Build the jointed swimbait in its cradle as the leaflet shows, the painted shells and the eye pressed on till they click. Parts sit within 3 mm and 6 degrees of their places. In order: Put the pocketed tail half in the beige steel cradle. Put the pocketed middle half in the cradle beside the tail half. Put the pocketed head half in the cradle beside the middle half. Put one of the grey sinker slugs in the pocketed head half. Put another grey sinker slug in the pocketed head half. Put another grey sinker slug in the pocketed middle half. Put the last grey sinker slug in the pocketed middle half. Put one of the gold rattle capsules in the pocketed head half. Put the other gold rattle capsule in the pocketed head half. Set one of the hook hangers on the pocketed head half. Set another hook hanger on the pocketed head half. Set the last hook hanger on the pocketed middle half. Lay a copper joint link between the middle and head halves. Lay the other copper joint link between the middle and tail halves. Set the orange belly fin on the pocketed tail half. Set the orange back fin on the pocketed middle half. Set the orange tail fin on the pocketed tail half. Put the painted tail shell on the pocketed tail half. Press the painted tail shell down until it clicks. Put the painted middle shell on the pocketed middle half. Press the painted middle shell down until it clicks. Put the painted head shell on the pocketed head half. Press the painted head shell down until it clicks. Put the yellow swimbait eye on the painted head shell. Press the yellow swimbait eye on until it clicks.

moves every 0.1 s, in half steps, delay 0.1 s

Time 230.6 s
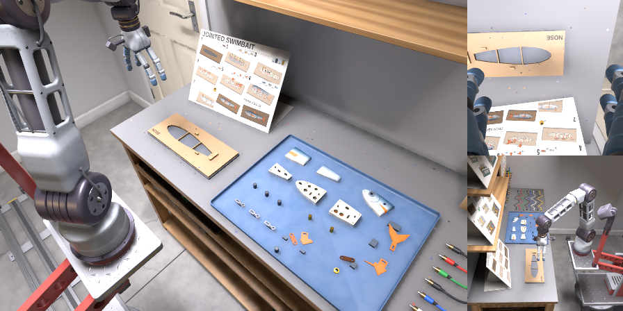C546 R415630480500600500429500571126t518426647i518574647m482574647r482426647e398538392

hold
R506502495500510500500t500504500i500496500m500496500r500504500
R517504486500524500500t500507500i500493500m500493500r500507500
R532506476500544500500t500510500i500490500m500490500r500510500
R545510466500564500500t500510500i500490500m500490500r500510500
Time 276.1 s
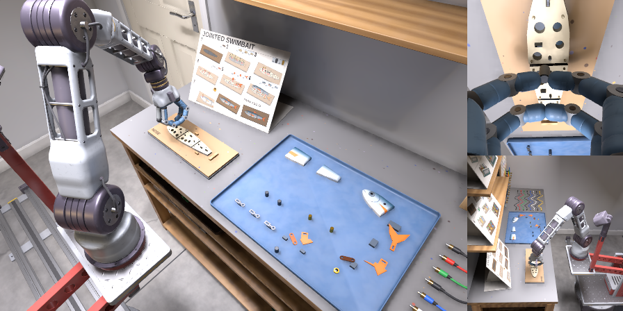C546 R430681472519596481570500571006t519489632i518511631m482506629r482494629e404560413

R487532512
R497522503
hold
hold
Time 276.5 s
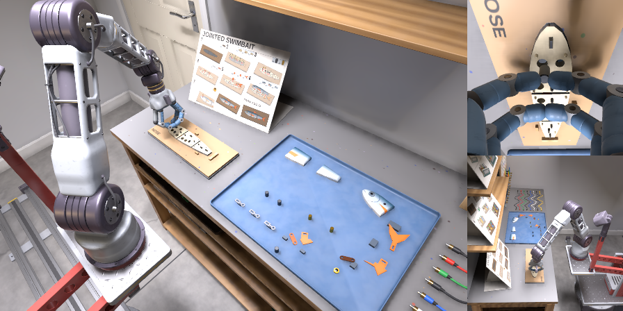C546 R426687476518596481570501571006t519489632i518511631m482506629r482494629e403563419

hold
R499500499503500500500
R496498496504500502500
R497498494503500503500
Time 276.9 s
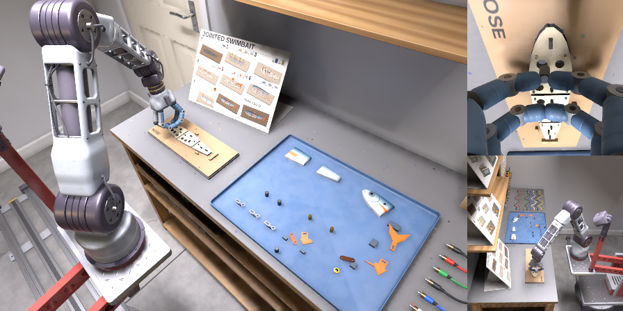C546 R426687476518597482570500571006t519489632i518511631m482506629r482494629e403563419

R500504497
R500510500
R499510501
R500510500
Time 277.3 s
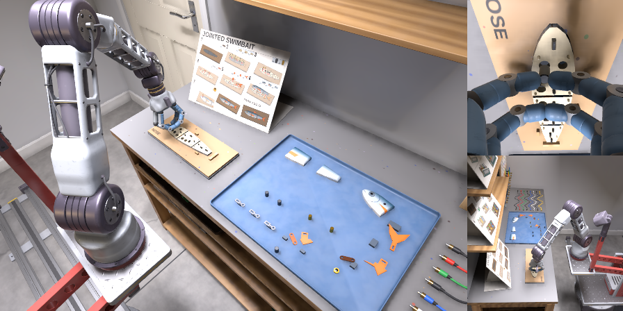C546 R425688476517597483570500571006t519489632i518511631m482506629r482494629e403563418

R500510500
R500510500
R500508500
R500508500
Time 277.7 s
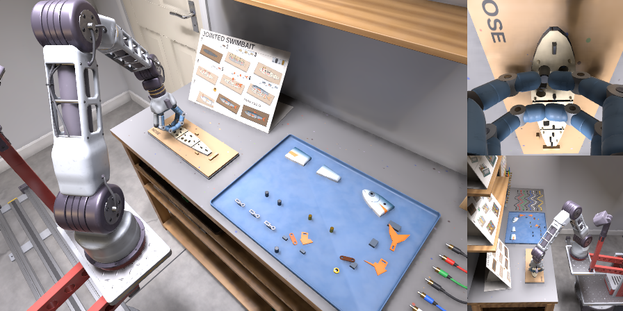C546 R425690476517597483570500571006t519489632i518511631m482506629r482494629e403564419

R500510500
R500508500
hold
hold
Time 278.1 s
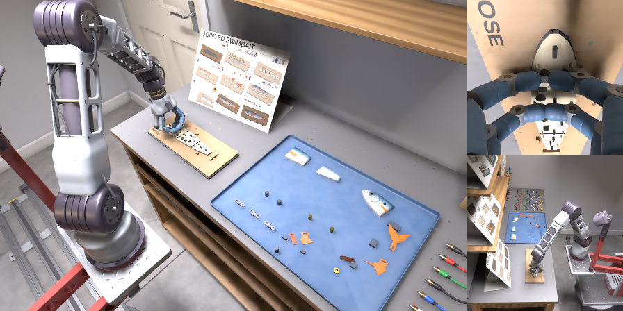C546 R425692476517597483570500571006t519489632i518511631m482506629r482494629e404564420

Rt500505496i500492495m500495497r500505497
R500498500t500502499i500497499m500498499r500502499
R500496500t500499500i500501500m500501500r500499500
R500494500
R500490500t500498500m500501500r500499500
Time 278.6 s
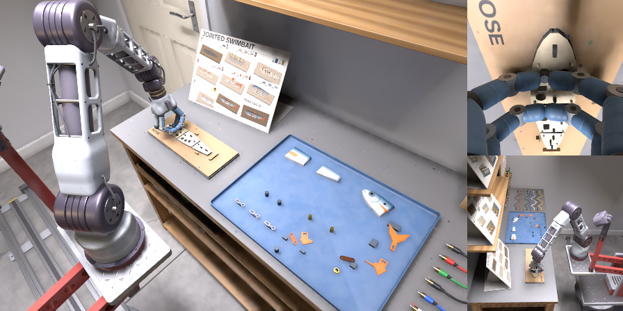C546 R425692476517597483570500571006t519489631i518511631m482507629r482493630e404564420

R500484500t500497500i500503500m500504500r500496500
R501472499t500495500i500506500m500508501r500492501
R506460492501500501500t500496499i500505499m500508501r500492501
R528454471504500504500t500498499m500506501
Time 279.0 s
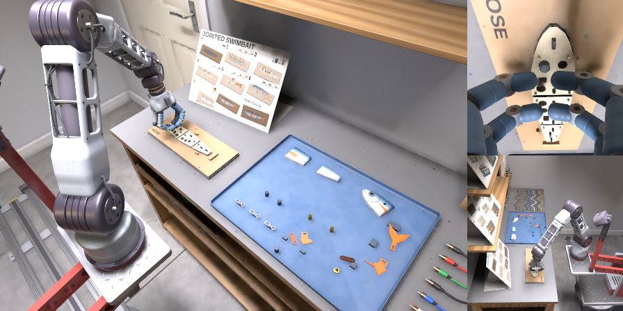C546 R426687475517597483570500571014t519484631i518515631m482512630r482488630e403563418

R554458450507500507500
R575474431508500509500
R585492418510500510500m500501500
R590500414511500509500
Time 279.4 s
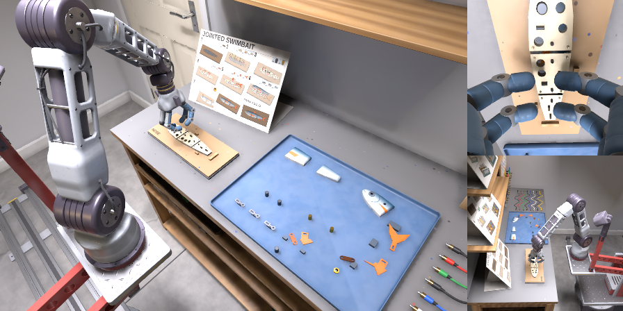C546 R438680464511599489570500571017t519483630i518517630m482516631r482484631e407557405

R590500414511500509500
R591500416511500512500
R591500416511500512500
R590500414510500510500
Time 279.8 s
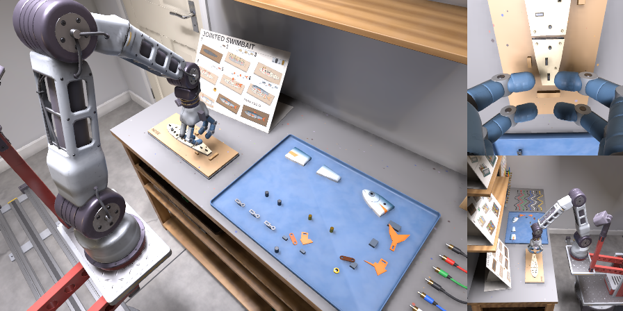C546 R457680445503600498570500571017t519483630i518517630m482516631r482484631e413553392

R590500414510500510500
R590500414510500510500
R591500416511500509500
R591500416511500509500
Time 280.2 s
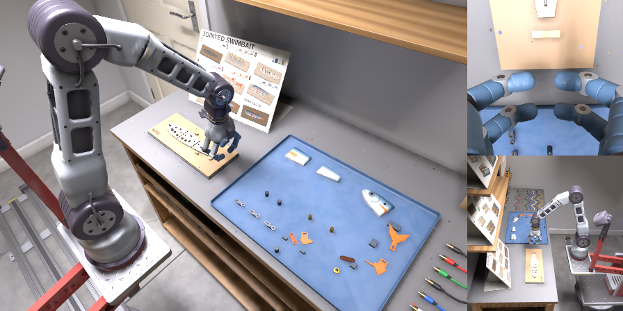C546 R476680427494600506571500571017t519483630i518517630m482516631r482484631e421553385

R590502414510500510500
R587502417510500510500
R584506422508500509500
R567520437507500507500
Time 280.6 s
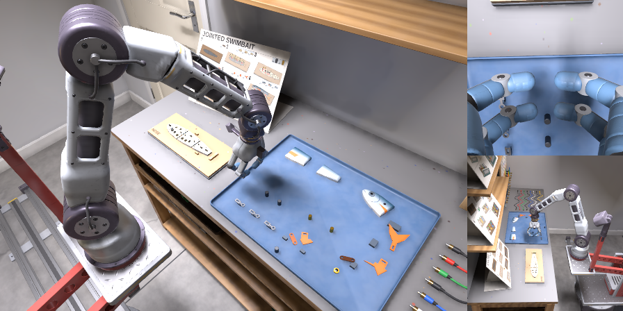C546 R495680409486598514571499571017t519483630i518517630m482516631r482484631e434556379

R550536454505500506500
R528542474
R510538490
R501522499
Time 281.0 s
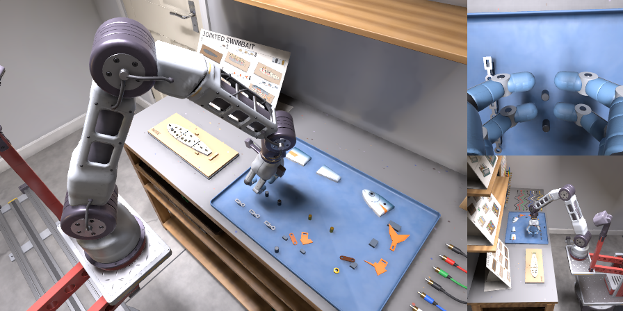C546 R504686401483597518571500571017t519483630i518517630m482516631r482484631e446562375

hold
hold
hold
R499514501
R499528501
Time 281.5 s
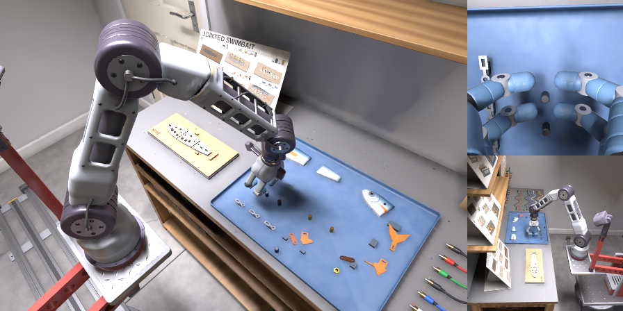C546 R505689401483597517571500571017t519483630i518517630m482516631r482484631e448563376

R500530500
R500524500
R500514500
hold
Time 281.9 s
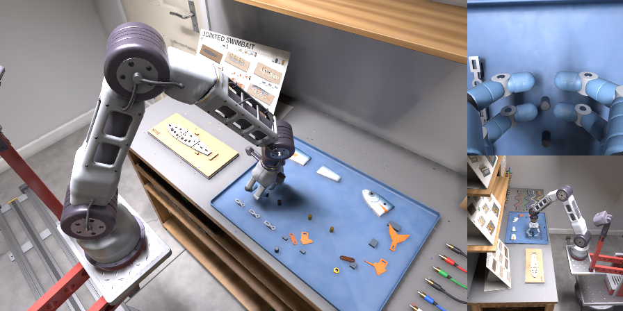C546 R504695401483597517571500571017t519483630i518517630m482516631r482484631e451565377

hold
Rt500502500i500498500m500498500r500502500
Rt500505500i500495500m500495500r500505500
Rt500505500
Rt500504500i500495500m500495500r500505500
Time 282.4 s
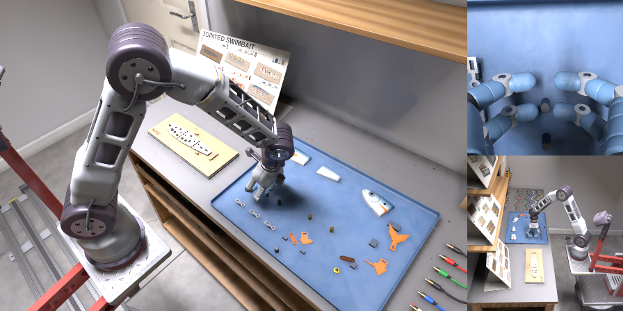C546 R504695401483597517571500571015t519484630i518516630m482516631r482485631e452565377

Rt500503500i500495500m500495500r500505500
Rt500503500i500495500m500495500r500505500
Rt500503500i500495500m500500499r500500499
Rt500504500i500495500m500500499r500500499
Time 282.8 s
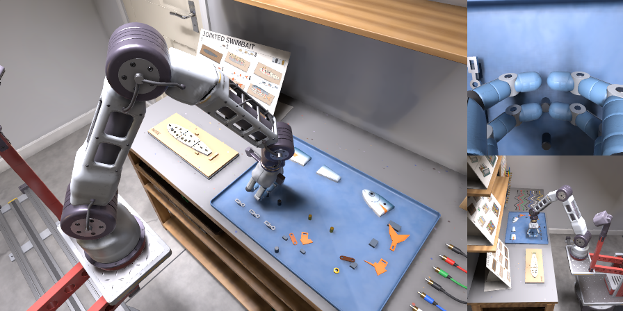C546 R504695401483597517571500571004t519490631i518510631m482511631r482489631e451565377

Rt500504500
Rt500502500i500499500m500499500r500501500
Rt500500498i500497497m500496498r500504498
Rt500500498i500497497
Ri500497498
R500498500
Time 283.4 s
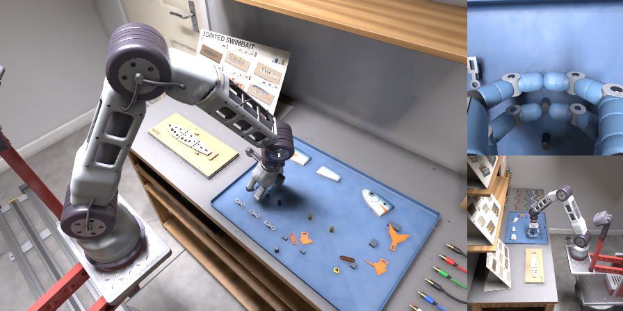C546 R504695401483597517571500571000t519492630i518506630m482511631r482489631e452565377

R500480500
R499458501
R487436515500504500500
R469426531500508503500
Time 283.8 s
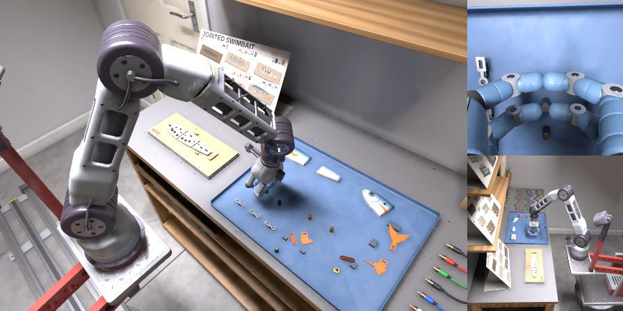C546 R504689401484597517571499570000t519492630i518505630m482511631r482489631e449564376

R444446555500516503500
R422476575501524501500
R410494586501526501500
R410498586501526501500
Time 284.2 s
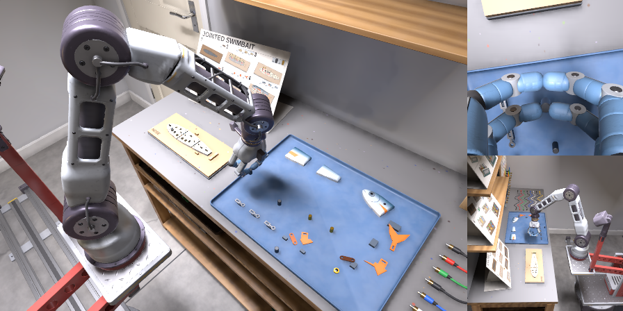C546 R491680414485597520580500560000t519492630i518505630m482511631r482489631e435557378

R410500586501526501500
R409498587501526501500
R409498587501526501500
R410498586501528501500
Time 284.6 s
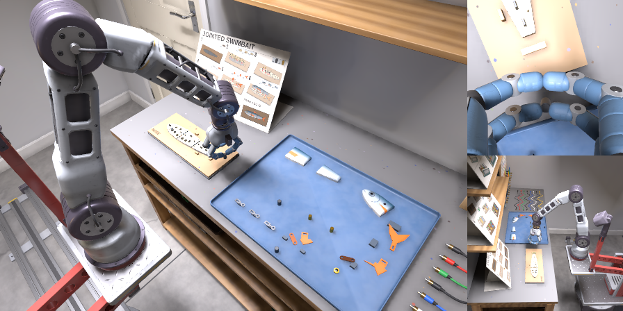C546 R471679433489597522590501543000t519492630i518505630m482511631r482489631e423553382

R410498586501528501500
R409498587503526500500
R409498587503526500500
R412498587501526501500
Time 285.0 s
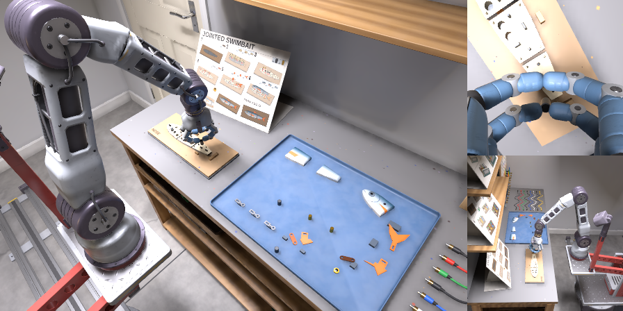C546 R452679452494597524597500525000t519492630i518505630m482511631r482489631e413552385

R413500586501526501500
R416502583503524500500
R428512570503520500500
R444524555501516501500
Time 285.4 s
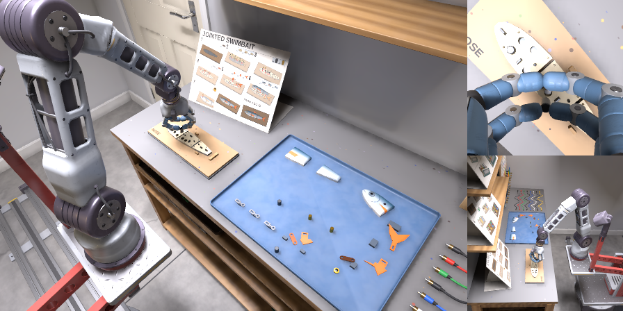C546 R434679470498597526600500506000t519492630i518505630m482511631r482489631e408552391

R468534533501510501500
R487534515
R497522503501502501500
hold
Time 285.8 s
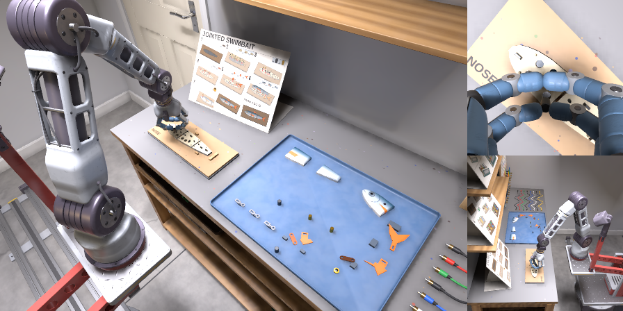C546 R428686475500597526600500500000t519492630i518505630m482511631r482489631e407555399

hold
hold
R501502501
R501506501499500499500
R503510503497500497500
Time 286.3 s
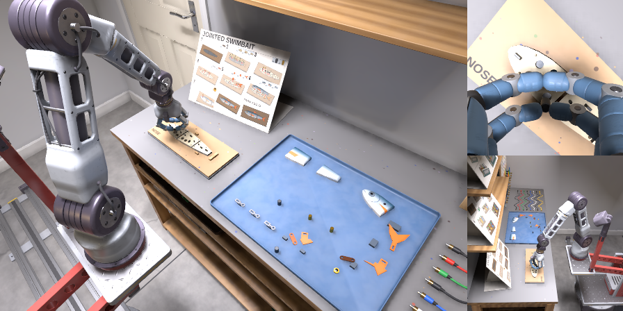C546 R428686476499596527600501499000t519492630i518505630m482511631r482489631e407555400

R500512503
R501512501
R500510500
R500510500
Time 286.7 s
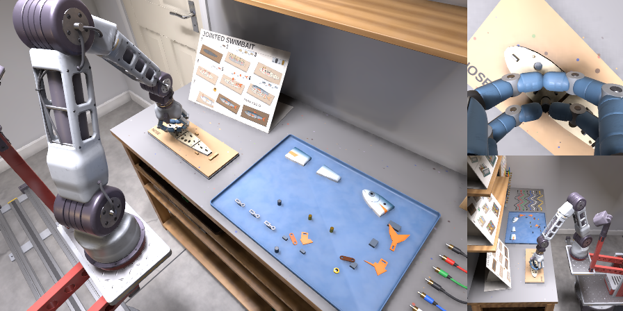C546 R428689476501597525600500499000t519492630i518505630m482511631r482489631e408556402

R500508500
R500508500
R500508500
R500510500
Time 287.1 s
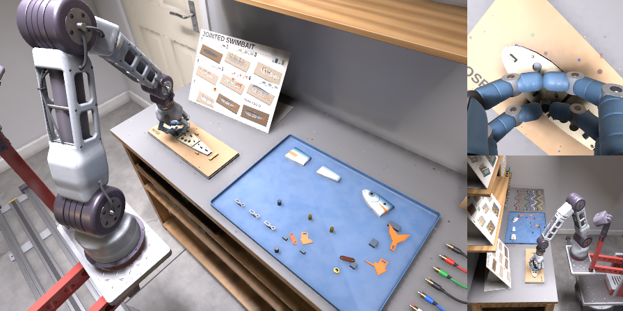C546 R428690476500597525600500499000t519492630i518505630m482511631r482489631e408556404

hold
R500502500
hold
hold
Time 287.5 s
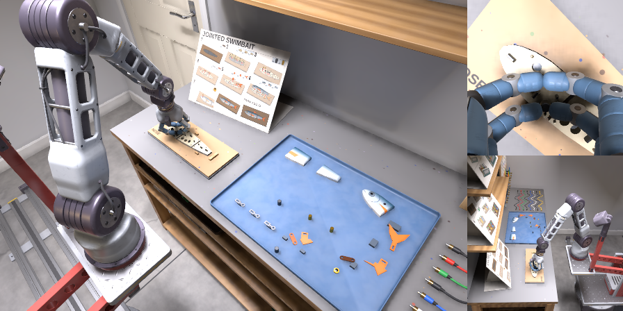C546 R428692476501597525600500499000t519492630i518505630m482511631r482489631e409557405

hold
R500498500t500498500i500502500m500499499r500501499
Rt500494500i500507500m500503499r500497499
R500496500t500492501i500511501m500505500r500495500
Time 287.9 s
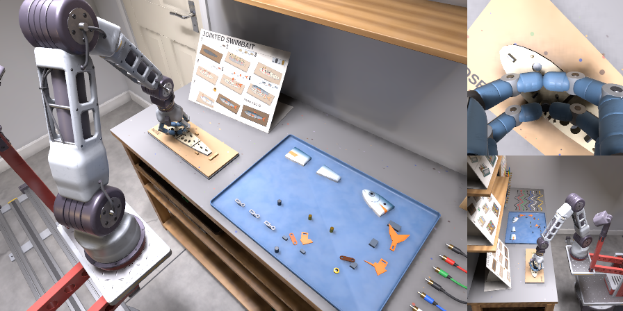C546 R428692476500597525600500499000t519491630i518506630m482511631r482489631e408557405

R500490500
R500482500
R501470499500502500500
R507460493497504500500r500499500
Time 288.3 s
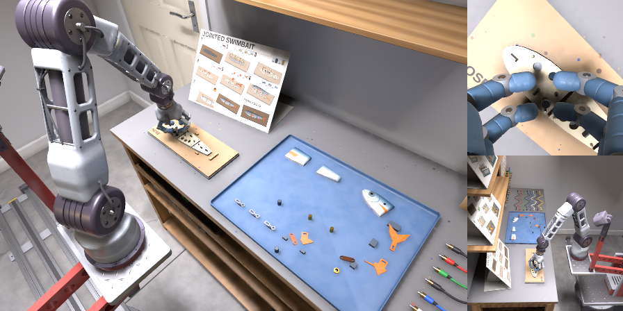C546 R428690476500597526600500499015t519484631i518516631m482516631r482484630e408556403

R528456471494510500500
R552460447490516501500
R569474425489522502500
R580492415486526502500
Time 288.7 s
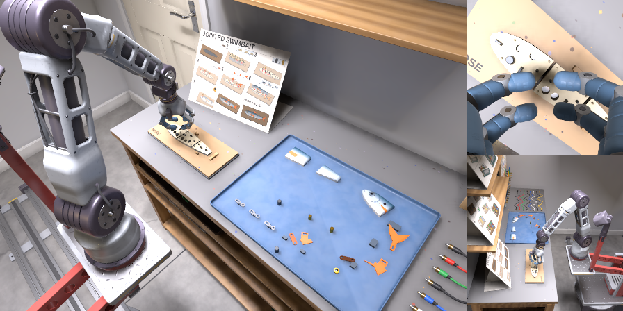C546 R436680468502598521600500490017t519484631i518517631m482516631r482484631e407553394

R584500411484528501500
R584500411483528502500
R585500410484528504500
R585502410484528504500
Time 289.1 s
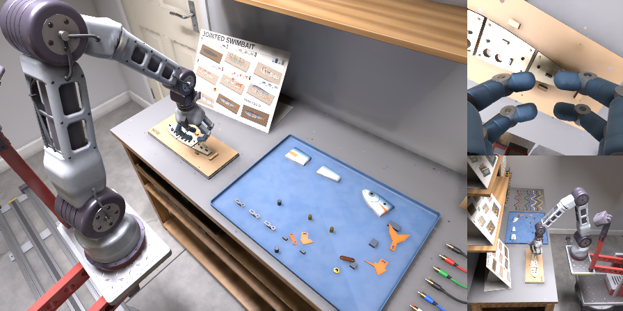C546 R454679448503599510595500470017t519484631i518517631m482516631r482484631e411552388

R585502410486528505500
R587502411486526505500
R585500410486526505500
R585500410484528506500
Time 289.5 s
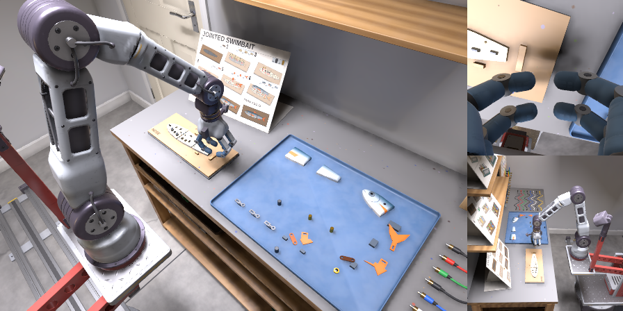C546 R472680429499600500588501452017t519484631i518517631m482516631r482484631e418553385

R585502410486528508500
R587502411486528508500
R588502410487528507500
R588502410488528508500
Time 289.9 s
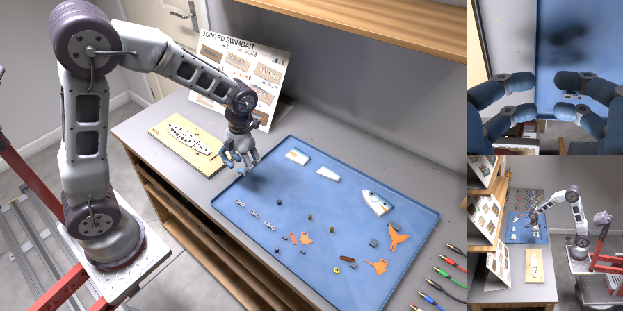C546 R490680409492599492575501434017t519484631i518517631m482516631r482484631e429555383

R584502411490526510500
R581506417490524510500
R565522432491520508500
R547538451493516507500
